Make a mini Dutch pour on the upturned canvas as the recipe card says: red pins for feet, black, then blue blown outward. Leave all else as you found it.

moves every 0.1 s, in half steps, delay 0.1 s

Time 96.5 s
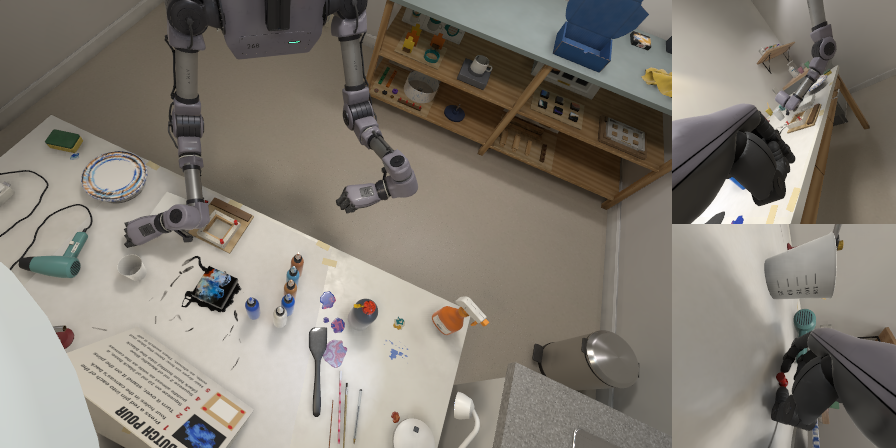C562 R375790380443571542430486430010t515529608i522564609m505543574r489540566l473537559e412740456 L541757399458591493589543516000t521456580i520453624m505456574r489460566l473462560e553732477

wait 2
Rt500502500i500498500
Rt500504500i500495500
Rt500504500
Rt500503500i500495500
Rt500502500i500495500
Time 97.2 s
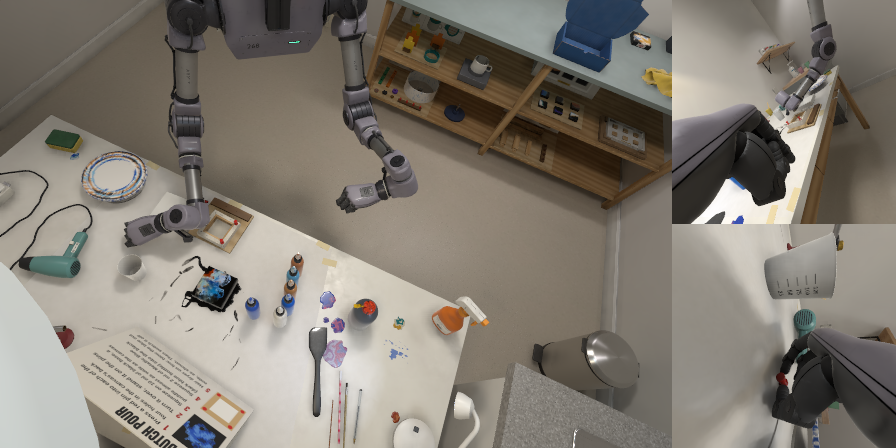C562 R375790380443571542430486430004t515533608i522560609m505543574r489540566l473537559e412740456 L541757399458591493589543516000t521456580i520453624m505456574r489460566l473462560e553732477

Rt500502500i500495500
Rt500503500i500495500
Rt500499500i500499500
Rt501502498i500498498r500500499
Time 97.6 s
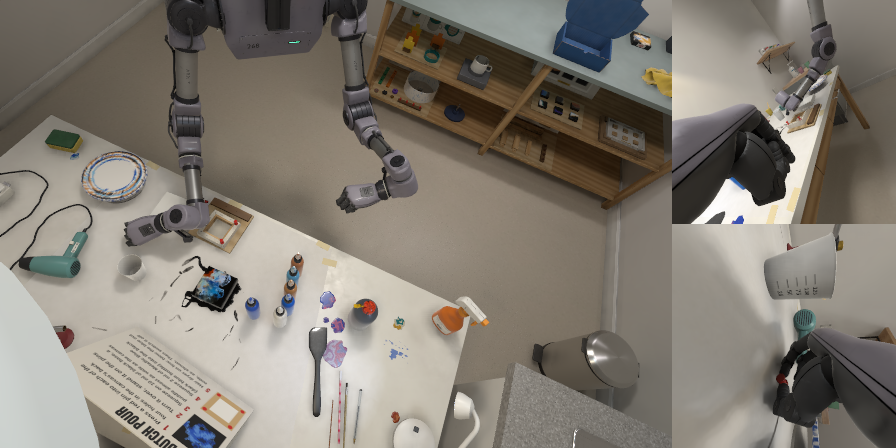C562 R375790380443571542430486430001t515534609i522556610m505543574r489540566l473537559e412740455 L541757399458591493589543516000t521456580i520453624m505456574r489460566l473462560e553732477

Rt501505497i500496497m500500497r500500497l500500498
Rt501506497i500495497
Rt501504498i500497498m500500497r500500497l500500497
Rt501502499i500498499m500500497r500500497
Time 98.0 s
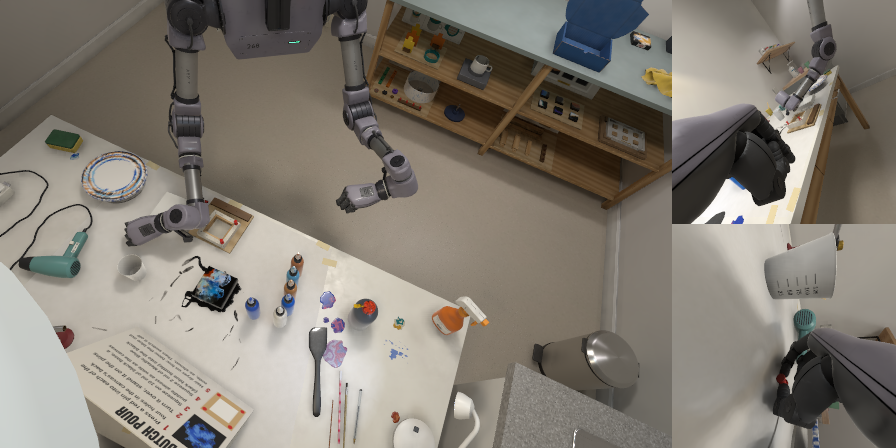C562 R375790380443571542430486430001t515534608i522556609m505544571r489540563l473538557e412740456 L541757399458591493589543516000t521456580i520453624m505456574r489460566l473462560e553732477

Rm500500497l500500498
Rm500500497r500501498l500501498
R500500500t501503499i500497499
R500498500
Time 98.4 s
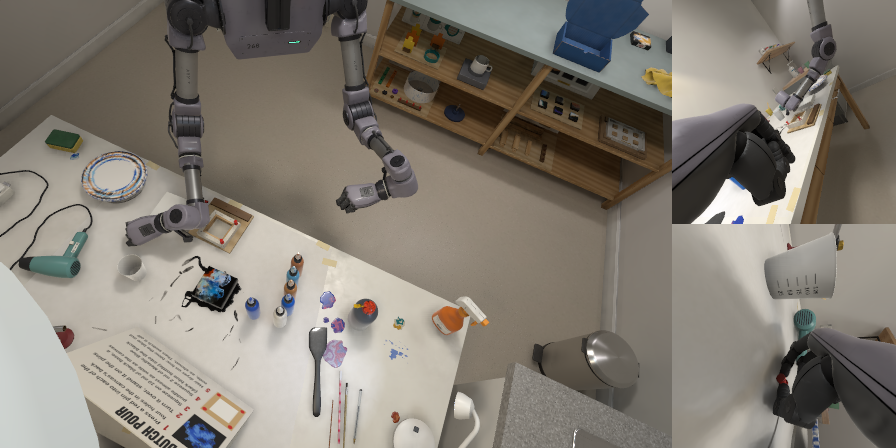C562 R375790380443571542430486430001t516534608i522556609m505544568r489541560l473538555e412740456 L541757399458591493589543516000t521456580i520453624m505456574r489460566l473462560e553732477

R500496500
R500490500
R500482500
R500476500
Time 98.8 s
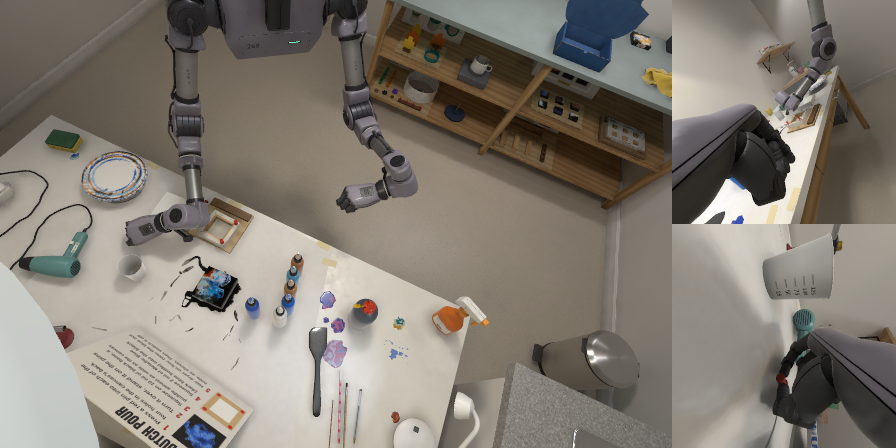C562 R375789380443571542430486430001t516534608i522556609m505544567r488541560l473538554e412740456 L541757399458591493589543516000t521456580i520453624m505456574r489460566l473462560e553732477

R500474500
R500476500
R500484500
R500492500
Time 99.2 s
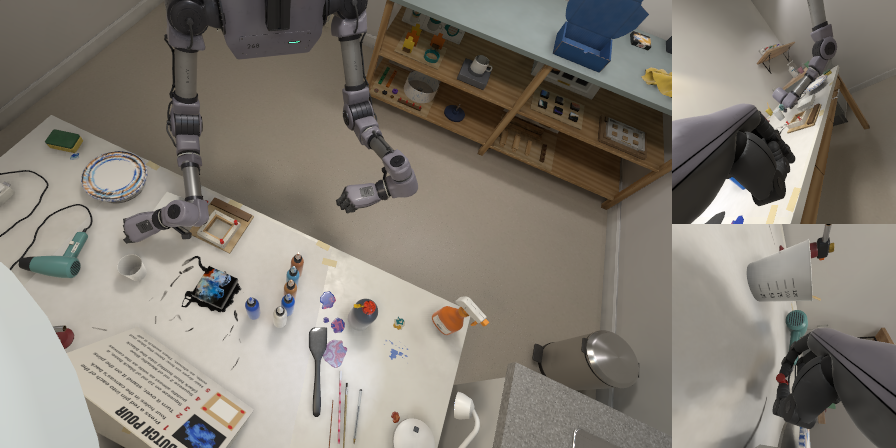C562 R375784380443571542430486430001t516534608i522556609m505544567r488541560l473538554e411740457 L541757399458591493589543516000t521456580i520453624m505456574r489460566l473462560e553732477

hold
hold
R513494500500496496500
R530486499502492487500t500504498i500496498m500501499r500501499l500501499
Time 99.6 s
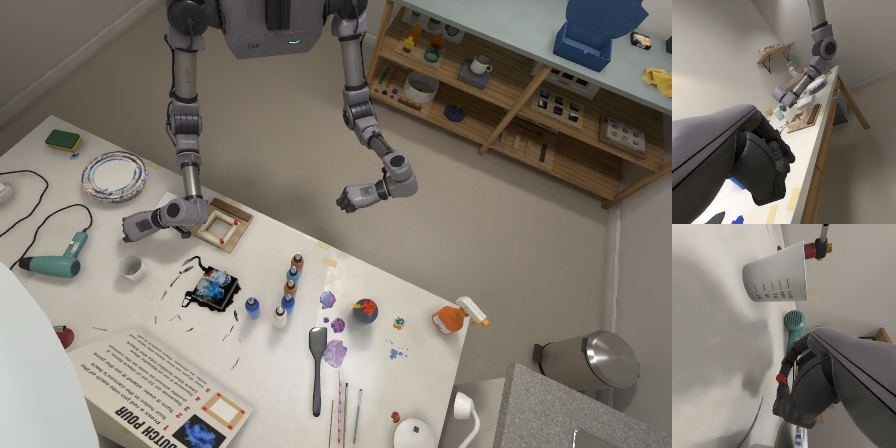C562 R375783380444571542430486430001t516534608i522556609m505544567r488541560l473538554e411740457 L541757399458591493589543516000t521456580i520453624m505456574r489460566l473462560e553732477

R550476498504484478500
R566468497506478470500t500505498i499495498m500501498r500501498l500501498
R580462497507474463500
R584462497508474461500t501506498i499494497m500500498r500500498
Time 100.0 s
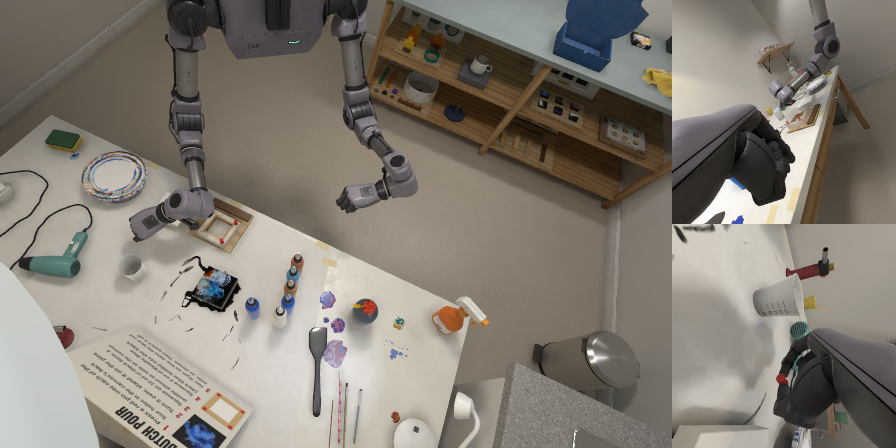C562 R388777379452580537439501421001t515534608i522556610m505545566r488542558l472540553e413741461 L541757399458591493589543516000t521456580i520453624m505456574r489460566l473462560e553732477

R582462496507474463500t502507497m500500498l500500499
R576464495506476465500t502508497i499493496r500501499
R556472494506482474500t502509496i499492495r500501499
R535482497504488482500t502510496i499491494m500500499l500501499
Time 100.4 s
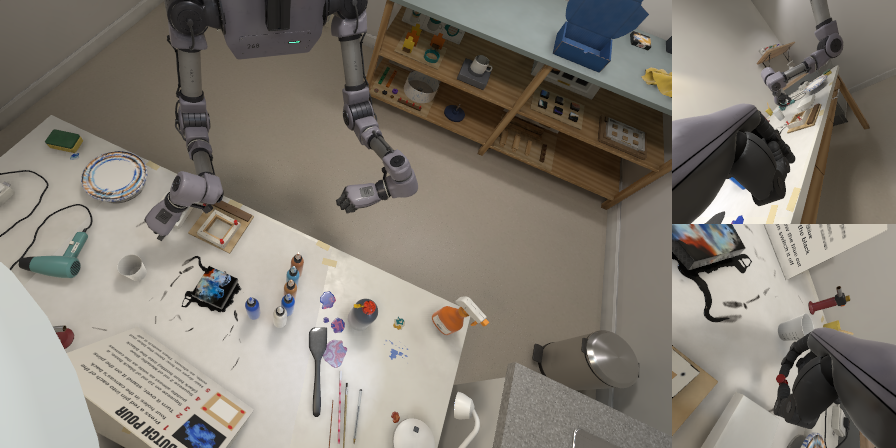C562 R405770378468588533458518411001t515534608i522556610m505545563r488543556l472540551e417742460 L541757399458591493589542516000t521456580i520453624m505456574r489460566l473462560e553732477

R517492497t502508496i499492495
R504498500t502505498i500495497
R500500500501500498500t502504498
R500500500m500500501r500500501l500499501
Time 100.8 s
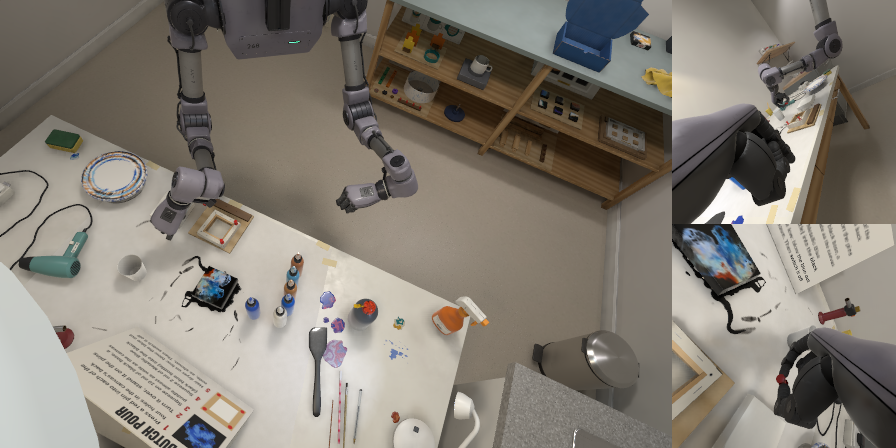C562 R409768378471590534463522410001t515534609i522556610m505545563r488543556l472541551e417742460 L541757399458591493589542516000t521456580i520453624m505456574r489460566l473462560e553732477

hold
Rr500499501 B500500499
B497496491
B493489477
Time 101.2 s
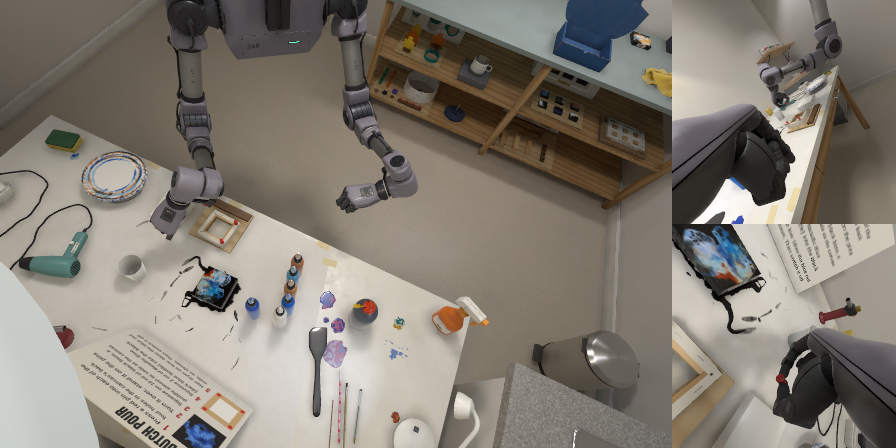C562 R408768378472590534462522410001t515534609i522555610m505545564r488542557l472540552e416742461 L541757399458591493589542516000t521456580i520453624m505456574r489460566l473462560e552732476

B488482461
B484476447
B480472437
B479470433
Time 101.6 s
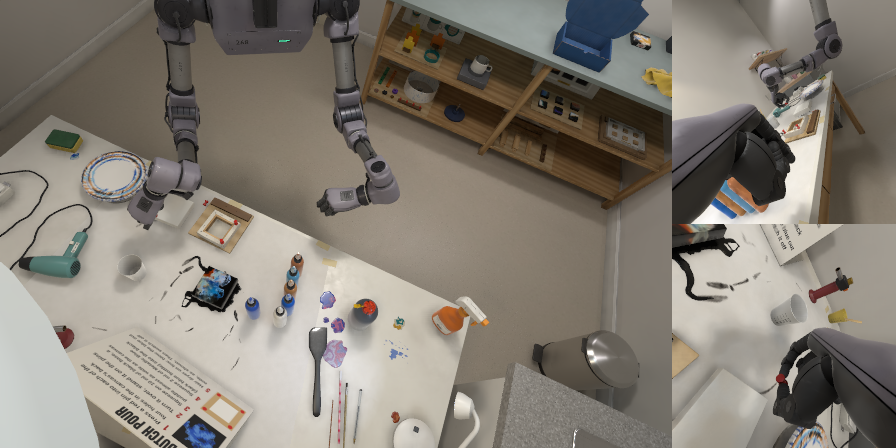C562 R382768391477590537451522416001t515534609i522555610m505545564r488542557l472540552e399742473 L516757394458591498590543504000t521456580i520453624m505456574r489460566l473462560e536732468

B479470433
B480472438
B483477447
B488482459
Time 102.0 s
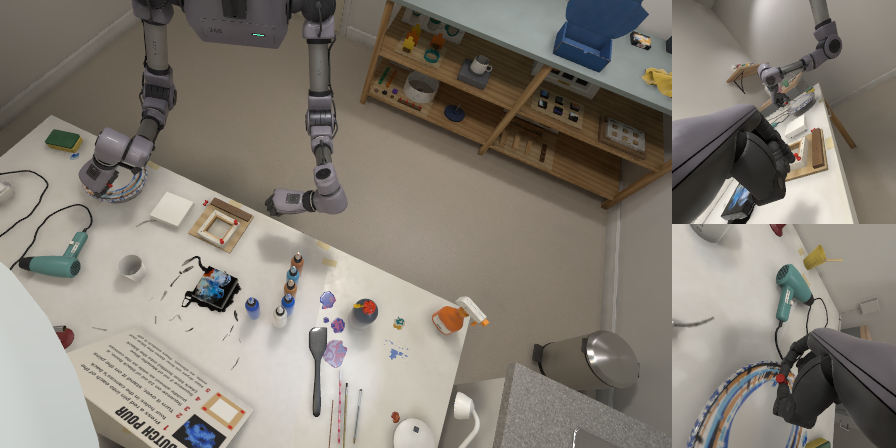C562 R346768417485590541435522427001t515534609i522555610m505545564r488542557l472540552e379741494 L478757394458590507589543486000t521456580i520453624m505456574r489460566l473462560e513732463

B493489475
B497496490
hold
hold
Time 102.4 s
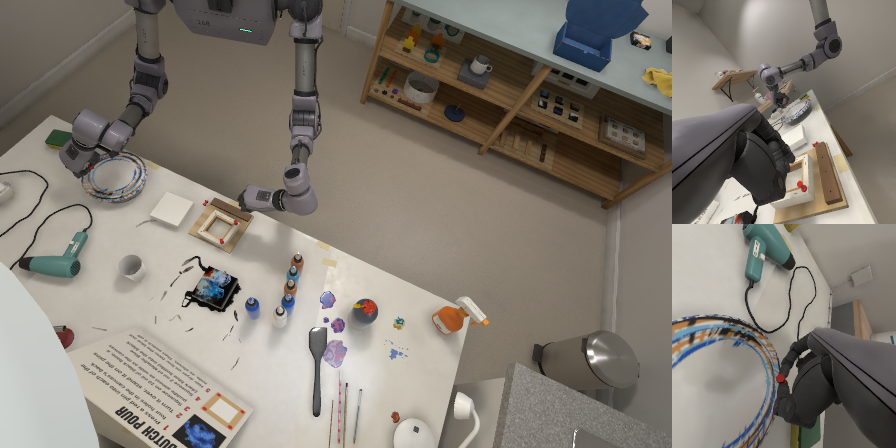C562 R335768427487590542431522431001t515534609i522555610m505545564r488542557l472540552e376742499 L466757395459591510588542480000t521456580i520453624m505456574r489460566l473462560e508732462

hold
hold
hold
hold
